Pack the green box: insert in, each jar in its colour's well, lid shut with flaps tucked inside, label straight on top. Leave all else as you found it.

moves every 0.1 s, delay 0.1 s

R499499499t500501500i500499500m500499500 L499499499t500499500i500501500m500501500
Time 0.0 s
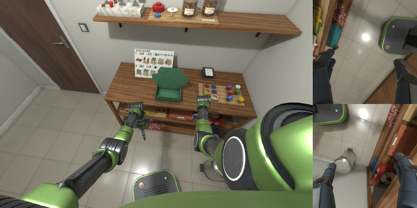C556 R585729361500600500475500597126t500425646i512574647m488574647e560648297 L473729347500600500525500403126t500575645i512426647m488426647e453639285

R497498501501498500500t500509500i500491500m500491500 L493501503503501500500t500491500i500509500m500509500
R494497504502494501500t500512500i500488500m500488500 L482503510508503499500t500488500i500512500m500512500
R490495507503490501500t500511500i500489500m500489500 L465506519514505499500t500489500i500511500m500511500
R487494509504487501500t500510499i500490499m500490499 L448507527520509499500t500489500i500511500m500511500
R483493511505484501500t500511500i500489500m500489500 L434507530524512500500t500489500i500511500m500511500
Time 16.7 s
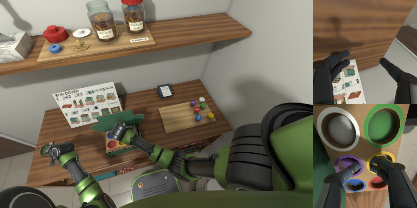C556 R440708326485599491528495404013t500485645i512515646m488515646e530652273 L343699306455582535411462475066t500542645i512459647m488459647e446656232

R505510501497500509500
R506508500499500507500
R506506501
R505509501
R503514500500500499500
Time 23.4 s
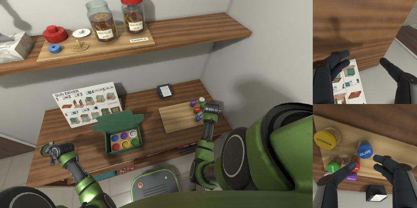C556 R586705369485597521419500441037t500473645i512526647m488527647e552655266 L342699306455582535411462475066t500542645i512459647m488459647e446656232

R499519498t500490500i500510500m500510500
R499525498
R499525498
R500524498
R500521499
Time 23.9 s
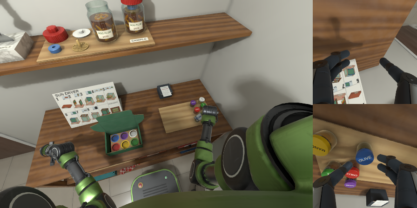C556 R585713369485597521419500442055t500463645i512535647m488536647e552656265 L342699306455582535411462475066t500542645i512459647m488459647e446656232

R500515499
hold
hold
hold
hold
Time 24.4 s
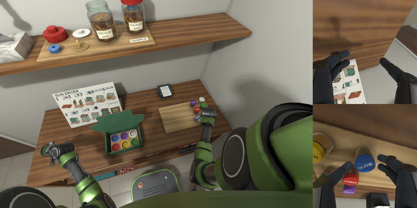C556 R585718369485597521419500442056t500463645i512536647m488536647e552655266 L342699306455582535411462475066t500542645i512459647m488459647e446656232

Rt500504500i500496500m500496500
Rt500512500i500488500m500488500
Rt500512500i500488500m500488500
Rt500511500i500489500m500488500
Rt500501499i500500499m500500499
Rt500505497i500497498m500497498
Rt500510496i500494497m500495497
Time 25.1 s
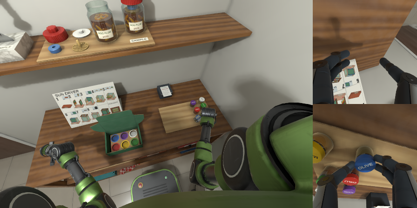C556 R585718369485597521419500442040t500471646i512527647m488528647e552655266 L342699306455582535411462475066t500542645i512459647m488459647e446656232

Rt500509497i500494498m500494498
R500496499t500510498i500492498m500491498
R500483499
R500467499
R499454499
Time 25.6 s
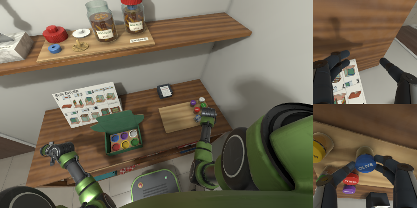C556 R585716369485597521418500442038t500472645i512528646m488528646e552655265 L342699306455582535411462475066t500542645i512459647m488459647e446656232

R495448498
R478456493500498500500
R458468487500496500500
R439482482500495500500
R428491479500494500500
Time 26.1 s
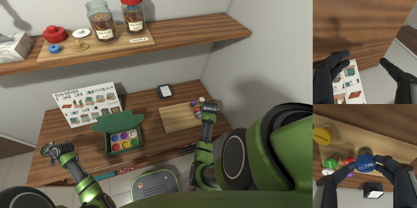C556 R579699367485597521419500441038t500472645i512528646m488528646e551656262 L342699306455582535411462475066t500542645i512459647m488459647e446656232

R422496477500494500500
R420498476500494501500
R420499477500493501500
R420499477500493501500
R419499477500493501500
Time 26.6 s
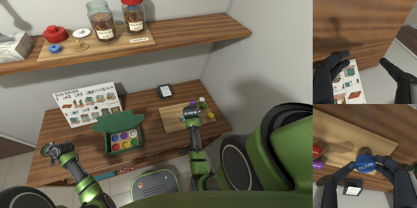C556 R548697359484597519425501434038t500472645i512528646m488528646e552655251 L342699306455582535411462475066t500542645i512459647m488459647e446656232

R419499476500493501500
R419499477500494501500
R419499477500494501500
R418499478500493501500
R418499478500493501500
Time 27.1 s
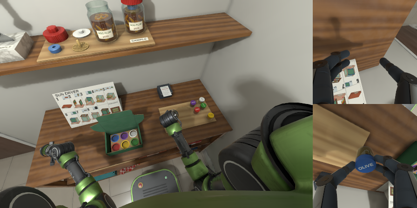C556 R515697349482597518431501428038t500472645i512528646m488528646e556655253 L342699306455582535411462475066t500542645i512459647m488459647e446656232

R417499479499493501500
R417499479499493501500
R417500480499494501500
R417500481499494501500
R417500482500494501500
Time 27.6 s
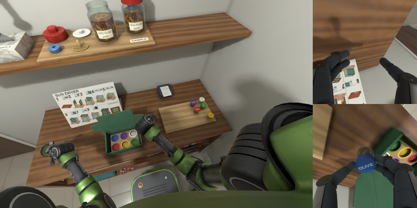C556 R481697341480597516438501422038t500472645i512528646m488528646e548656264 L342699306455582535411462475066t500542645i512459647m488459647e446656232

R417500482500493501500
R418500482500493501500
R418499482499493501500
R421499483499493501500
R426501484500494501500
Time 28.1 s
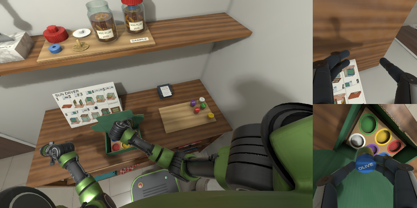C556 R447698334479597514445500416038t500472645i512528646m488528646e527652273 L342699306455582535411462475066t500542645i512459647m488459647e446656232

R441509487500495501500
R459519490
R478529494
R492534497
R499526498
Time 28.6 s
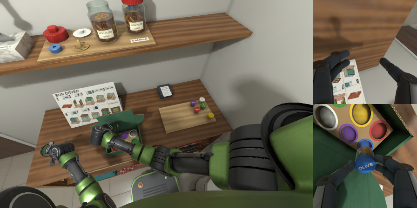C556 R424703329478597513450500413038t500472645i512528646m488528646e509644277 L343699306455582535411462475066t500542645i512459647m488459647e447656232

hold
hold
hold
hold
hold
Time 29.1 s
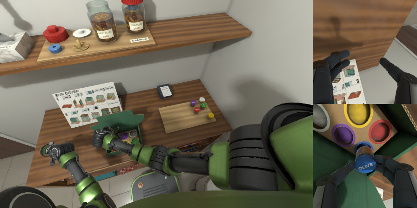C556 R423710329477597513451500413038t500472645i512528646m488528646e508644277 L343699306455582535411462475066t500542645i512459647m488459647e447656232

hold
hold
R502498500
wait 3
R501504501499500499500
R500509503
R500514503499500499500
R500516502
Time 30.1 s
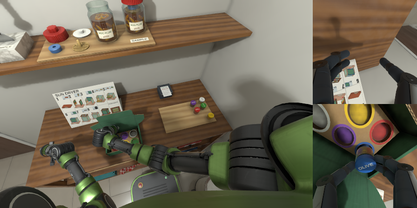C556 R423712329478597512451499413038t500472645i512528646m488528646e507643278 L343699306455582535411462475066t500542645i512459647m488459647e447656232

R501517501
R501516500
R502512499
hold
hold
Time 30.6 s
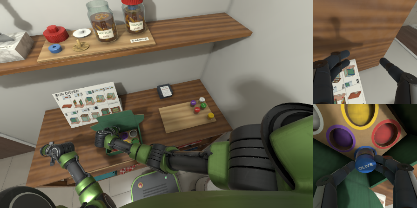C556 R423718330478597511451499413038t500472645i512528646m488528646e505642279 L343699306455582535411462475066t500542645i512459647m488459647e447656232

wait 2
Rt500505499i500496499m500496499
Rt500499500i500499500m500499500
Rt500499500i500502500m500502500
Rt500498500i500503500m500503500
Rt500498500i500503500m500503500
hold
Rt500498500
Ri500501500
R501491500t500498500m500501500
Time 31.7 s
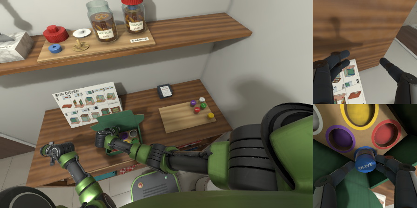C556 R423719330478597511451499413046t500468645i512531646m488531646e505642279 L343699306455582535411462475066t500542645i512459647m488459647e447656232

R501475500
R508463500
R520460501500502500500
R539468504499504499500
R559480507499506499500
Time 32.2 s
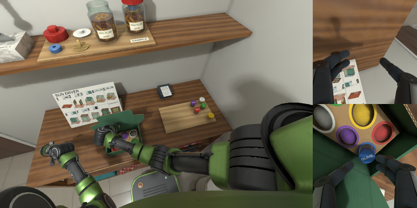C556 R427708330478597512450499414048t500467645i512532646m488532646e509644278 L343699306455582535411462475066t500542645i512459647m488459647e447656232

R574490508499507499500
R583496509499507499500
R586497509499508499500
R586498510499508499500
R585498512499508498500
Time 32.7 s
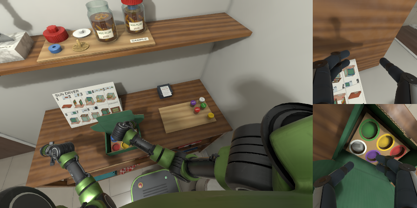C556 R457704334481597512442498419048t500467645i512532646m488532646e530653272 L342699306455582535411462475066t500542645i512459647m488459647e446656232

R584499515499508498500
R583499519499509498500
R582499523500509498500
R580499529500509498500
R578499534500509498500
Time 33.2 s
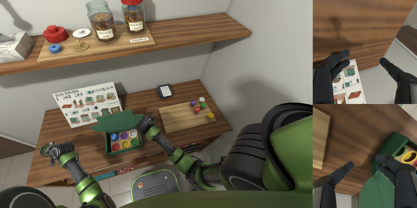C556 R491704342484598512432498426048t500467645i512532646m488532646e549656264 L342699306455582535411462475066t500542645i512459647m488459647e446656232

R576499540500508498500
R573500544499508498500
R571500548500508498500
R569500550500509498500
R569500552500509498500
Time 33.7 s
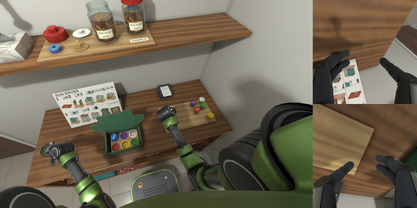C556 R521704360487598512424498435048t500467645i512532646m488532646e551656262 L342699306455582535411462475066t500542645i512459647m488459647e446656232

R569500553500508498500
R569500553500508498500
R569500553500508498500
R569500553499509498500
R569499553499509498500
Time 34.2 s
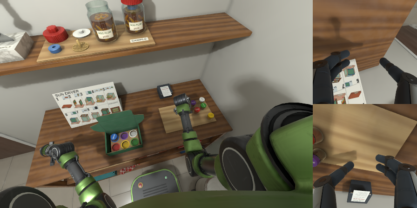C556 R549704381490599513417499444048t500467645i512532646m488532646e549654276 L342699306455582535411462475066t500542645i512459647m488459647e446656232

R567499552500508498500
R564499549500508499500
R556499543500507499500
R547499536500506499500
R533499525
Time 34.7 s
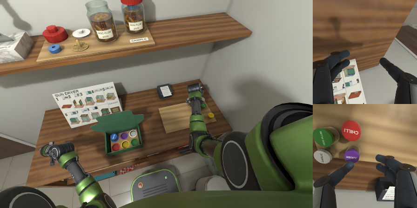C556 R574705401493599512411499454048t500467645i512532646m488532646e554648298 L342699306455582535411462475066t500542645i512459647m488459647e446656231

R518498514
hold
R502498501
hold
hold
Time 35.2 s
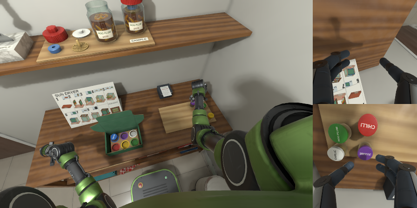C556 R581704406494599512410500456048t500467645i512532646m488532646e557644306 L342699306455582535411462475066t500542645i512459647m488459647e446656231

hold
hold
R499500499
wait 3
R499509498t500496500i500505500m500504500
R499519497
R499525497
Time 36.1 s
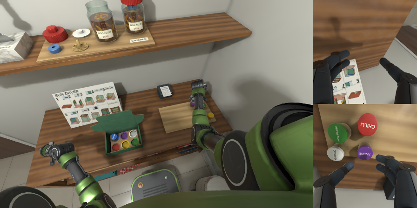C556 R580705406494599513410500456049t500466645i512532646m488533646e557644306 L342699306455582535411462475066t500542645i512459647m488459647e446656232

R500525498
R500523499t500499501
R500521499
R500514499
hold
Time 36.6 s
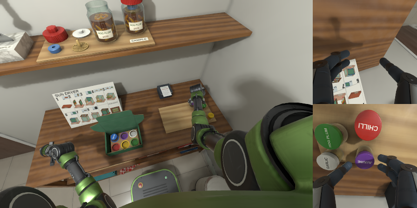C556 R580715406494599512410500456056t500462646i512536646m488536646e557644307 L342699306455582535411462475066t500542645i512459647m488459647e446656232

R500502499
hold
hold
hold
Rt500509500i500492501m500492501
Rt500512500i500488501m500488501
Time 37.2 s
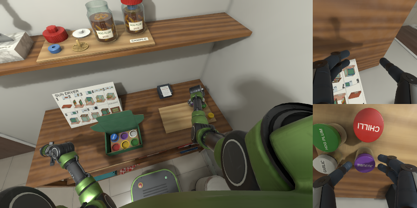C556 R580717406494599513410500456056t500463646i512536646m488536646e557644307 L342699306455582535411462475066t500542645i512459647m488459647e446656232

Rt500512499i500488500m500488500
Rt500502499i500499499m500499499
Rt500503499i500500499m500499499
Rt500508497i500497498m500496498
Rt500510497i500493498m500493498
hold
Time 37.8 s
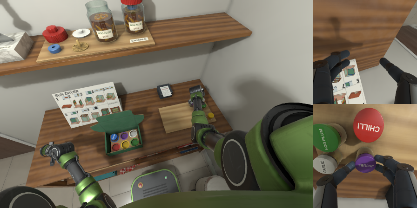C556 R580717406494599512410500456039t500472645i512529646m488528646e557644307 L342699306455582535411462475066t500542645i512459647m488459647e446656231

R500490499t500509498i500491499m500491498
R500474499
R499458498
R498447497i500492498
R486449490500499500500
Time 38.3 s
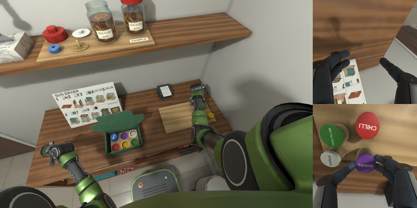C556 R580709405494599513410500456038t500472645i512528647m488528646e556644305 L342699306455582535411462475066t500542645i512459647m488459647e446656231

R469462477500497500500
R451478464500495500500
R438489455500494500500
R432494451500494500500
R430497449500494500500
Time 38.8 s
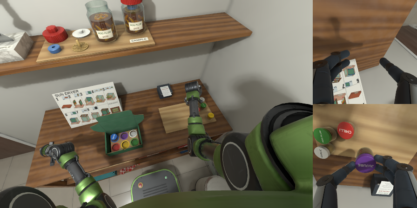C556 R564697394494599513413501451038t500472645i512528646m488528646e552650294 L342699306455582535411462475066t500542645i512459647m488459647e446656231

R429498448499493500500
R429499448499493501500
R429499449499493501500
R429499449500493501500
R429499449500493501500
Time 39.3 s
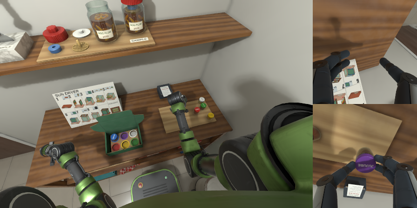C556 R535696373493599512418501443038t500472645i512528646m488528646e547654276 L342699306455582535411462475066t500542645i512459647m488459647e446656232

R428500448500493501500
R428500450499493501500
R426500452499493501500
R424500456499493500500
R422500460500493500500
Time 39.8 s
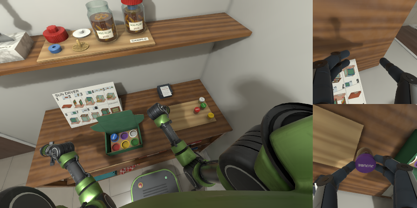C556 R505696353492599511424501435038t500472645i512528646m488528646e547655267 L342699306455582535411462475066t500542645i512459647m488459647e446656232

R419500465500493501500
R417500470500493501500
R416501474499493501500
R414501478499493501500
R415501481499493501500
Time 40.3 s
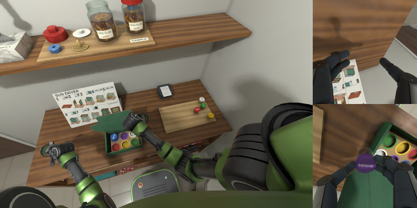C556 R472697340491599510430501428038t500472645i512528646m488528646e537654272 L342699306455582535411462475066t500542645i512459647m488459647e446656232

R416500483500493501500
R427505485500494501500
R444514488
R465525492500497501500
R483533495
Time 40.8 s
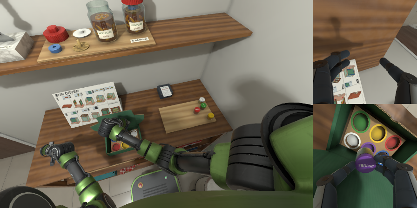C556 R442700334490599509436501423038t500472645i512528646m488528646e516647278 L343699306455582535411462475066t500542645i512459647m488459647e447656232

R495531497
R500520499
hold
hold
hold
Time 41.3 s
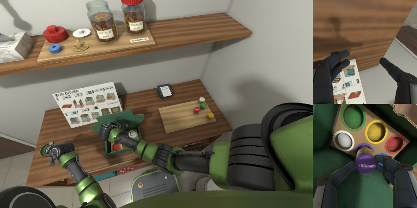C556 R439710333489599509437500422038t500472645i512528646m488528646e513646279 L343699306455582535411462475066t500542645i512459647m488459647e446656232

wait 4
R502499499
hold
hold
hold
R502503502498500500500
R502508504497500500500
R502513504
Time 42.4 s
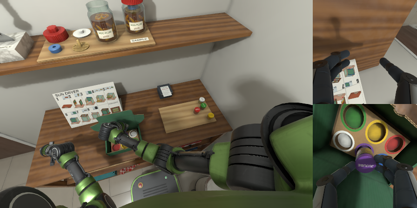C556 R440710333489599509437500422038t500472645i512528646m488528646e513646279 L343699306455582535411462475066t500542645i512459647m488459647e447656232

R502516502
R502517500499500500500
R501516499
R501511499
hold
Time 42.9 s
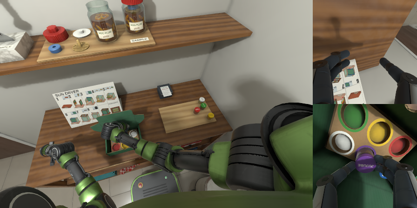C556 R440716335490599506437498422038t500472645i512528646m488528646e511645281 L343699306455582535411462475066t500542645i512459647m488459647e447656232

hold
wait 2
R501499499t500505499i500496499m500496499
Rt500500501i500499500m500499500
Rt500498500i500501500m500502500
Rt500498500i500503500m500503500
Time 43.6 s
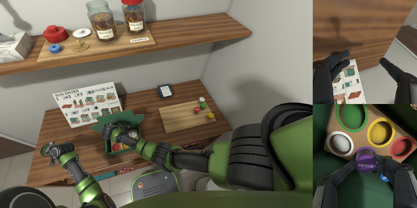C556 R440718335490599506437498422039t500472645i512528646m488528646e511644281 L343699306455582535411462475066t500542645i512459647m488459647e447656232

Rt500497499i500504500m500504500
hold
Rt500498500
hold
R501491499t500499501
R501476499
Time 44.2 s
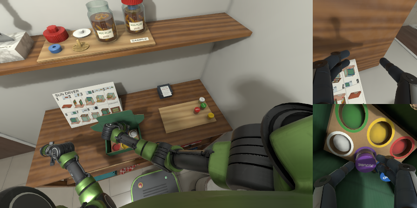C556 R440718335490599506437498422047t500468645i512532647m488532646e511644281 L343699306455582535411462475066t500542645i512459647m488459647e447656232

R508465499
R520462499500501500500
R540469499500502500500
R559480499500503500500
R573490499501504500500
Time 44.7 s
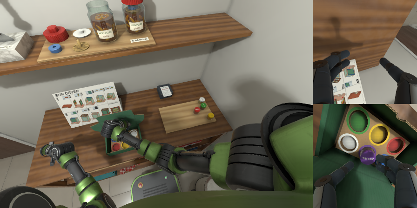C556 R445707334489599506437498423048t500467646i512532647m488532646e517647279 L343699306455582535411462475066t500542645i512459647m488459647e447656232

R581496498501505500500
R583498500501505500500
R584498503500505500500
R582498509500504499500
R581499515500504499500
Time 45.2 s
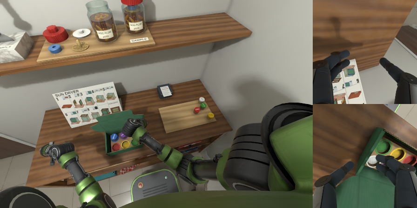C556 R476704335489599507432498427048t500467646i512532647m488532646e541655269 L342699306455582535411462475066t500542645i512459647m488459647e446656232

R579499522501505499500
R577499528501505499500
R575499535501505499500
R572500540501505499500
R570501545501505499500
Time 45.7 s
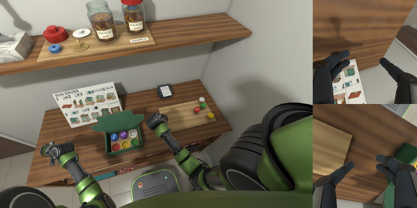C556 R508704345490599508427498431048t500467646i512532647m488532646e552656260 L342699306455582535411462475066t500542645i512459647m488459647e446656232

R568501548501505499500
R567500549501504500500
R567500550502504499500
R567500550502504499500
R567500551501505499500
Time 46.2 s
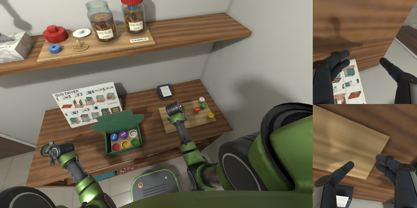C556 R536704364490599509423498436048t500467646i512532647m488532646e550656265 L342699306455582535411462475066t500542645i512459647m488459647e446656232

R567500551501505499500
R567499551501505499500
R567499551501504499500
R567499550501504500500
R567499550501504500500
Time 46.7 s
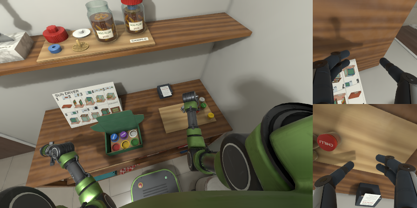C556 R563704385491599510419499441048t500467646i512532647m488532646e551653282 L342699306455582535411462475066t500542645i512459647m488459647e446656232

R567499550501505500500
R565499549501505499500
R561499546501504499500
R553499539501504499500
R543498532
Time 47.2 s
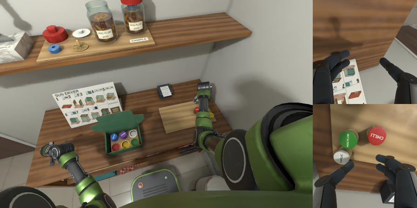C556 R589705405492599511416499446048t500467646i512532647m488532646e560644305 L342699306455582535411462475066t500542645i512459647m488459647e446656232

R530498522
R517498512
R507498504501501500500
hold
hold
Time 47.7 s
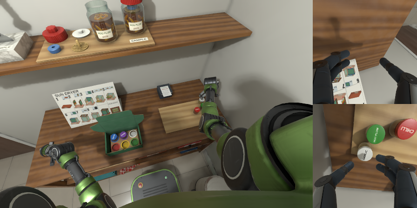C556 R601705414492599511414499448048t500467646i512532647m488532646e566636316 L342699306455582535411462475066t500542645i512459647m488459647e446656231

hold
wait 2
R499499499
R498499499
hold
hold
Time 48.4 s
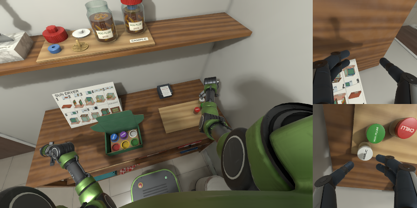C556 R601705414492599512414500449048t500467646i512532647m488532646e566636316 L342699306455582535411462475066t500542645i512459647m488459647e446656231

hold
R500509499t500496500i500504500m500504500
R500519499
R500524499t500496500
R499524499i500502500
R499523498
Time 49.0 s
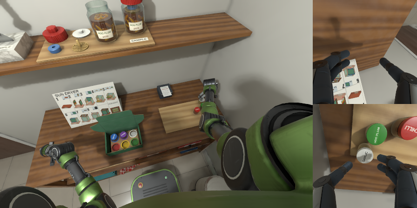C556 R601709414492599512414500449055t500463646i512535647m488535646e567635317 L342699306455582535411462475066t500542645i512459647m488459647e446656231

R499520498
R500513498
R500507499
hold
hold
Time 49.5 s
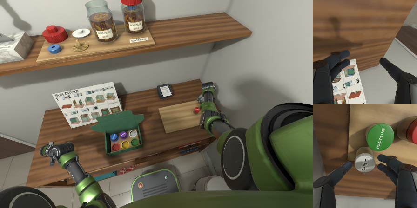C556 R601717414492599512414499449056t500463646i512536647m488536646e567633319 L342699306455582535411462475066t500542645i512459647m488459647e446656231

hold
hold
Rt500508500i500492500m500492500
Rt500512500i500488500m500488500
Rt500512500i500488500m500488500
Rt500502500i500499500m500499500
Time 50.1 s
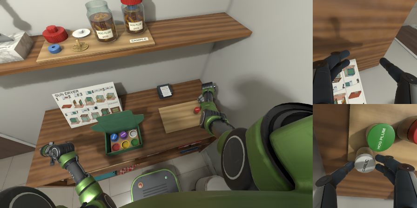C556 R601717414492599512414500449041t500470646i512529647m488529647e567633320 L342699306455582535411462475066t500542645i512459647m488459647e446656231

Rt500504498i500499499m500498499
Rt500508497i500496498m500495498
Rt500511497i500493498m500492498
Rt500509497
R500490499t500510497i500492498m500491498
